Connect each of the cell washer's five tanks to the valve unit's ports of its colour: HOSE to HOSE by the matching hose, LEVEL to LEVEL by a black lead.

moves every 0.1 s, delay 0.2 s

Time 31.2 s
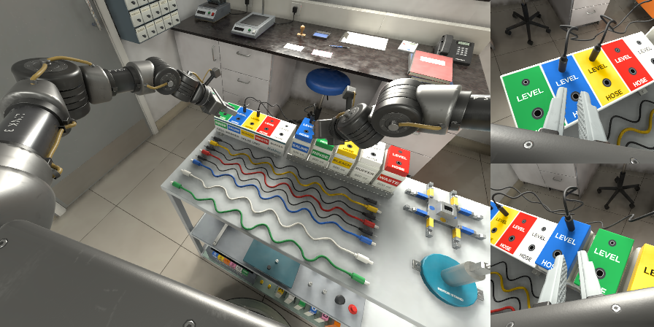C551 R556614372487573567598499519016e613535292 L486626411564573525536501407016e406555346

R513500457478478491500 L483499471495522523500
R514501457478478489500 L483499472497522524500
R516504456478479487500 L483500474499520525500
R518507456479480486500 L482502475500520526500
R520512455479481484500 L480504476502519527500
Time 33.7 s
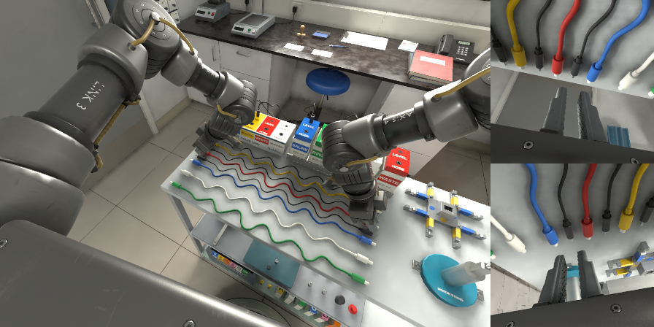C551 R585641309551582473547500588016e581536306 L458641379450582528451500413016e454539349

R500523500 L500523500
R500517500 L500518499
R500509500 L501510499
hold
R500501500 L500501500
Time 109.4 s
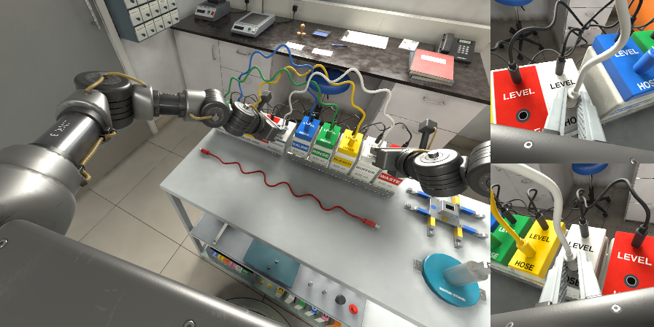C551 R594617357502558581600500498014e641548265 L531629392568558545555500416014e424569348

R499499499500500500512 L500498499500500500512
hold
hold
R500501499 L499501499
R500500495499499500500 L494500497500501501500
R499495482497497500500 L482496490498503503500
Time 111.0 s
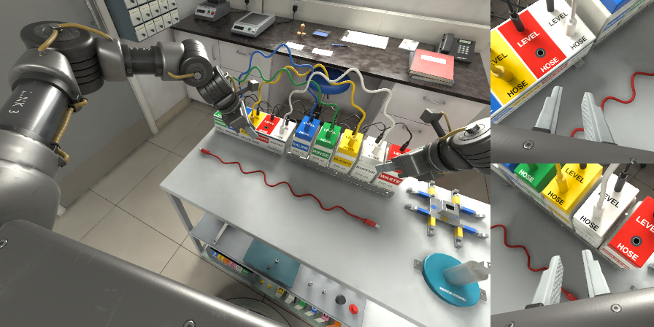C551 R588612336481588544591499541026e639528262 L505624382548587507514501401026e418545349

R498510482480481485500 L463503499502519526500
R499514480480482483500 L461505500503518526500
R499517479481483481500 L461507502505517527500
R500521479481484480500 L459509504506516528500e536488498
R502525480482486479500 L460511505508514528500e535493498
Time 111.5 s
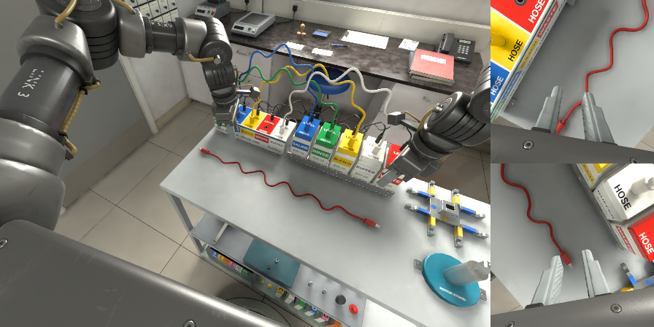C551 R587616327493600507573500568026e624520277 L488625381510599499482501402026e433534349

R503529480483487478500 L460513506509513527500e532498498
R504531482484488477500 L463515506510512526500
R503530484486490479500 L467516506510511524500
R502527489489492482500 L475517505510508520500
R502523492492495486500 L484517503508505515500
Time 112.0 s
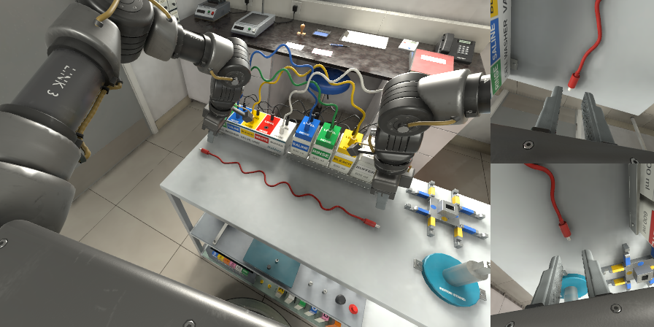C551 R588630317533592478554500584026e594527300 L467632384465592516458500409026e450532349

R502517495495497490500 L492513502506503511500
R501509498 L497508500
hold
R500500500 L500500499
hold
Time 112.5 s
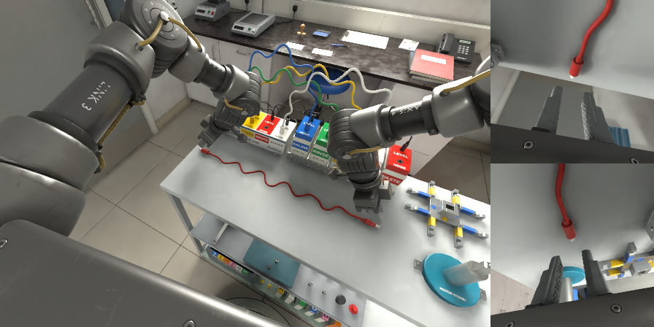C551 R589638314550582472549500587026e583536305 L461638385449582527452500412026e458538348

hold
R500507500 L500507501
R501516500 L500515501500502500500
R501524500 L499523500
R500526501 L500526500
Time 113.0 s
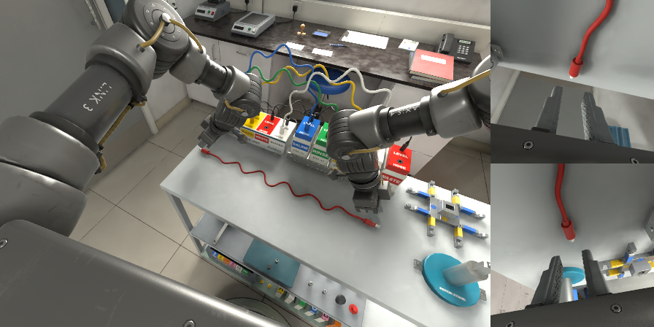C551 R589638314550582472549500587026e583536305 L462638385450582527452500412026e458539348

R500524500 L500524500
R500519500 L500519500
R500511500 L500511500
hold
hold
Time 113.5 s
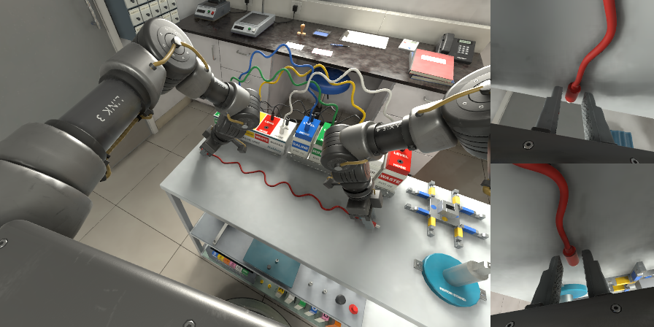C551 R589649314550582472549500587026e582545306 L461649385450582528451500413026e460547348

hold
hold
R500501499500500500474 L500501500500500500474
hold
hold
hold
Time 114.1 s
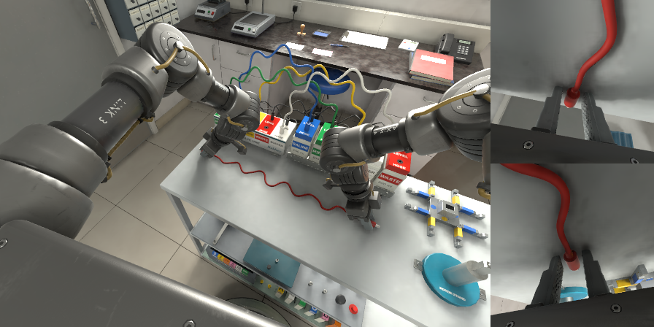C551 R589650315550582472549500587024e581546307 L461650385450582528451500413026e460548349

hold
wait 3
R500488502503501505500 L502488500497499494500e479491504
R500474504506502511500 L504475500493498488500e464480506
R501460506510505518500 L507464501490495481500
R501456506513507522500 L511462500488493478500
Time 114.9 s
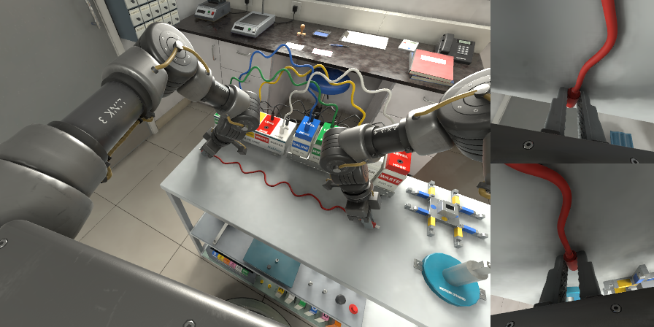C551 R589650314549583473549500587014e583545306 L462650385451583527451500413014e458548349

R503457508515509524500 L514465501488491475500
R505460511516510524500e576478449 L517469503489490474500
R506464513517512523500 L518475505490488474500
R507466514517512522500 L518478506491487474500
R507468514518513521500 L519480506492487473500
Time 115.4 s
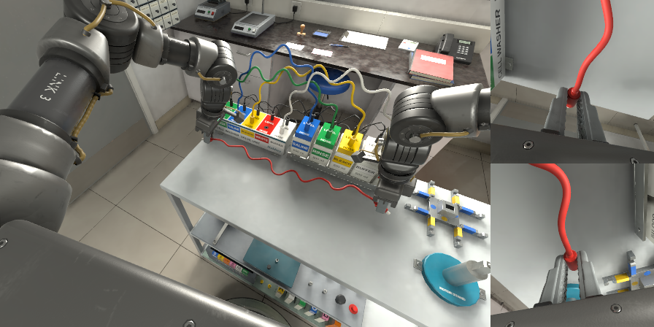C551 R590629319512599491560500580014e619526285 L468632386486599506463500407014e432535350

R508469513518513520500 L520480506493487473500
R508470514519514519500 L521481506494486473500
R509471515520514518500 L524482506496485474500
R510473516520516516500 L526483506498484474500
R511475516520517514500 L529483505499483475500
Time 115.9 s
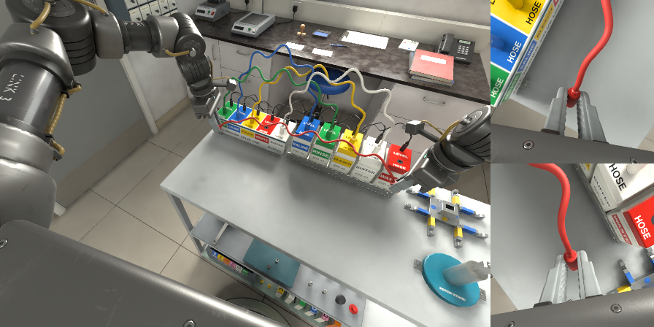C551 R593615325483597519574500567014e638526264 L477623389525597495482500402014e419537348

R512477516520519512500 L532484504500481476500
R512481515520520510500 L536486503502479478500
R513486515518523508500 L542489502503477481500
R514491516517525506500e507513485 L546492501504475483500
R516496518515525504500e503512496 L549496503505474484500
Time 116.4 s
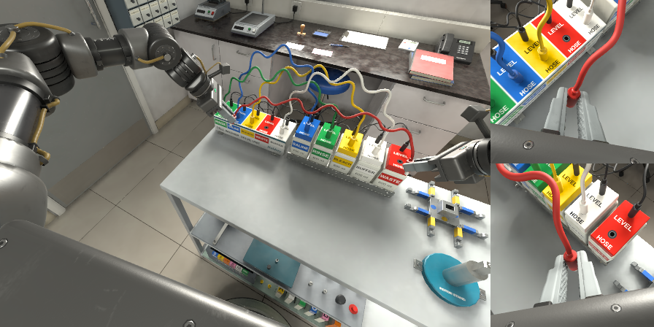C551 R599603333475577558592500539014e651536241 L493615391562578510515500401014e402550344

R518501521514524503500e500512505 L549501508506475485500
R520509527512520501500 L542509517506480488500
R520517531509514500500 L532518524505486492500
R516522525506508500500 L520522523503492496500
R509520516 L511522515
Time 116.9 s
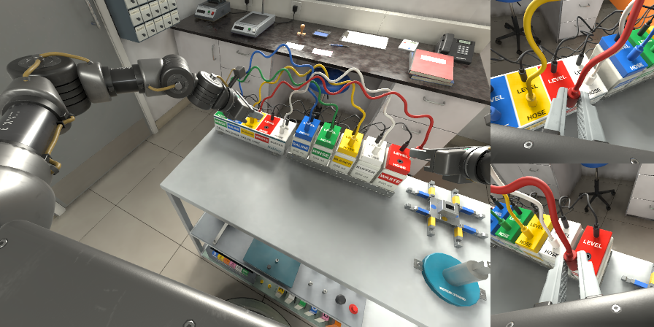C551 R606602342496562578600500505014e651541242 L512614394569561538548500412014e407560346

R503513506 L504514506
L500506501501499500500
hold
hold
hold
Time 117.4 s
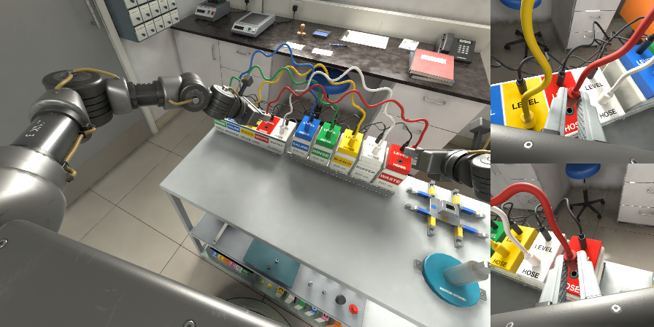C551 R611609349502558582600500498014e650547246 L518622401568558545555500416014e413567347

hold
hold
R497505499 L501505497
R495510499 L503511496
R496513499 L503513496
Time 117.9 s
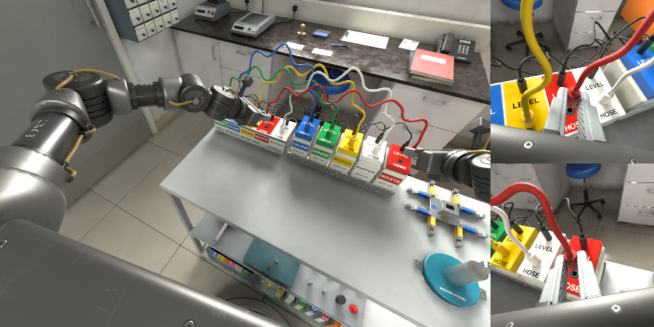C551 R611609349501558582600500498014e650548246 L518622401568558545555500416014e413567347

R499510500e500502503 L501510499
R500508500 L500508500
R500508500 L500507499
R500512499499500500500 L500512499499500501500
R500515501497500500500 L501516500498500502500
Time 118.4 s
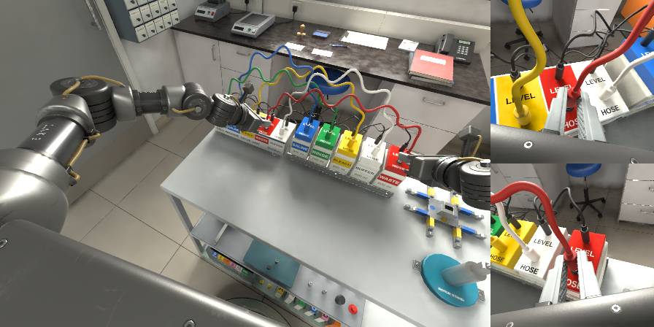C551 R609616349501558582600500498014e650552248 L518628400568557545555500416014e414571346

R500520501 L501520501497501503500
R500523501495499501500 L502524501497501503500
R500527502494499501500 L502528502496501504500
R500532503492499501500 L503533502495500505500
R500533503 L503534502495501506500
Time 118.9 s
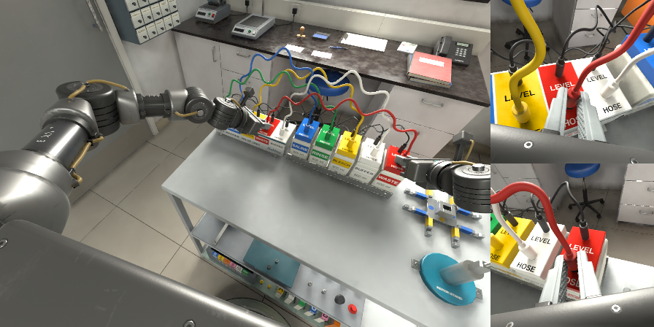C551 R610618351502557582600499498014e650554250 L519630401568557545555501416014e416573348

R500529502 L502530502496501505500
R500518502494499501500 L502520501497501504500
R500509501496499501500 L501511501497501502500
R500503500497498501500 L501504500498501501500
R499498499499499500500 L500498499499501500500
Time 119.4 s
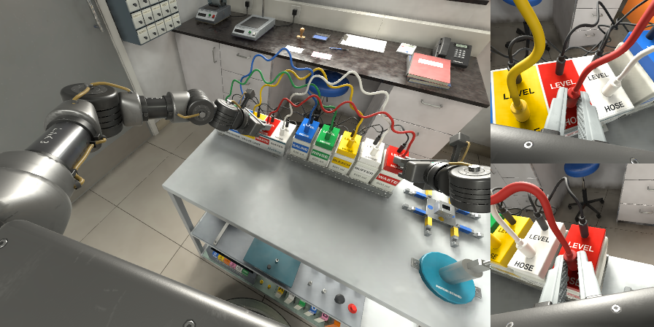C551 R611619351503557582600500497014e650554251 L519631402568557546555501417014e416573348

R499497499 L500497499500500500500
hold
hold
R499499499
hold
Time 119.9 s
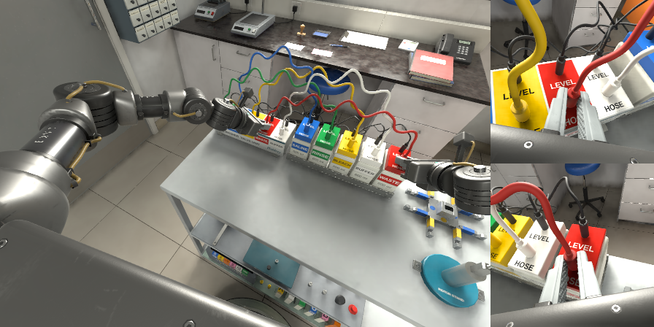C551 R609619349502558582600500498014e649553247 L518631399568558545555500416014e414572345

hold
hold
R499499498500500500516 L500497499500500499516
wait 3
R501500499 L498502499
R501497490 L491499495
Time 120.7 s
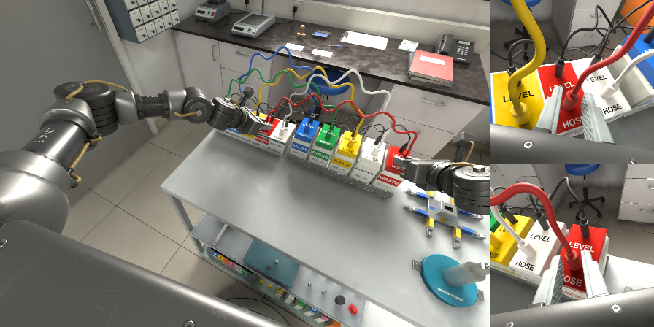C551 R609619349502558582600500498030e650554248 L518630400569557545555500416030e414572346

R500492477 L480494487
R500483460 L467485478
R499474450 L458476471
R499471450 L458472472
R498473458 L464474476
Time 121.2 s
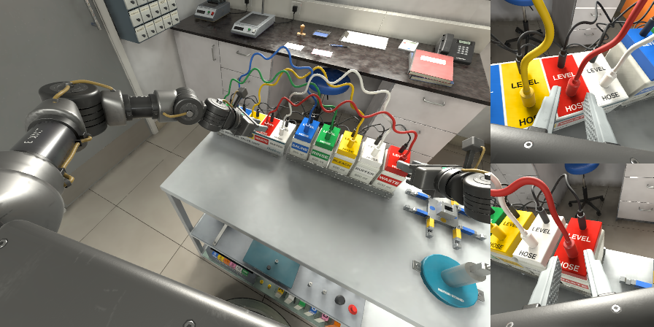C551 R609616341502558581600500498030e651552241 L512628395568558545555500416030e406571343

R500479469 L474479483
R501484478 L481484488
R500491488 L490490493
R500496495
hold
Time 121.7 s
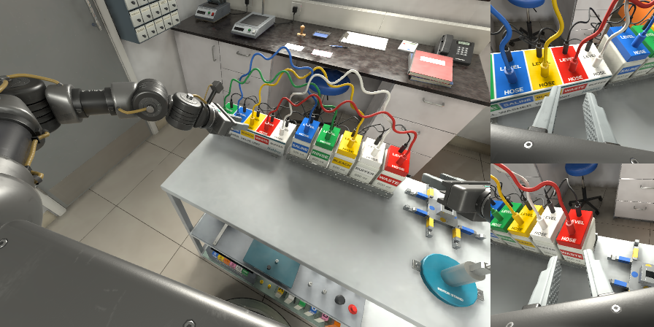C551 R609604322502558582600500498030e655547223 L496616385569557545555500416030e388563336

L500501501
hold
hold
hold
L499500500
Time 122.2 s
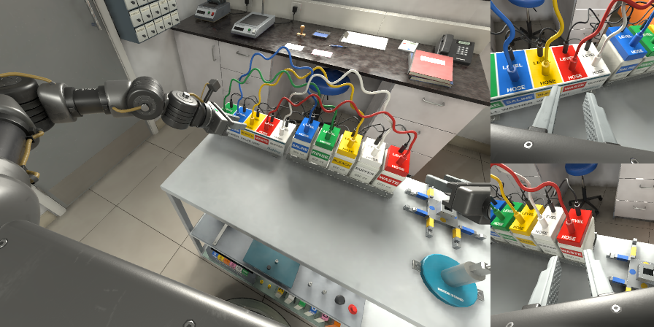C551 R609603321502558582600500498030e655547223 L495615384569557545555500416030e388563336

hold
L499500500
hold
hold
hold
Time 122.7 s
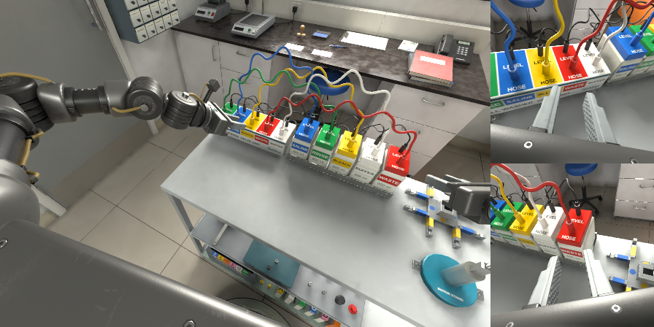C551 R609603321502558582600500498030e655547223 L495615384569557545555500416030e388563336

hold
hold
hold
hold
hold
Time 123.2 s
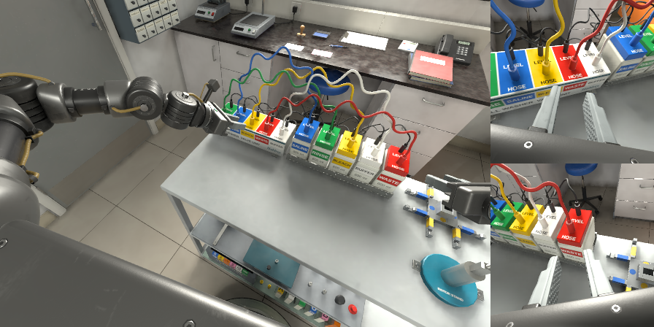C551 R609603321502558582600500498030e655547223 L495615384569557545555500416030e388563336

done
